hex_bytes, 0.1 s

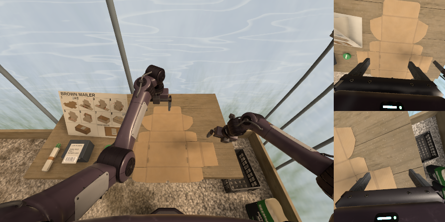R 302 721 401, -6 96 26, 97 12 -22, 110. L -49 538 477, 0 100 0, 100 0 0, 110. Base. Head 0 49. Camera 1624, 0 76 65, 100 0 0

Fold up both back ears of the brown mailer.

86D70E8137EC82374C000800800800800800800000800800800800800
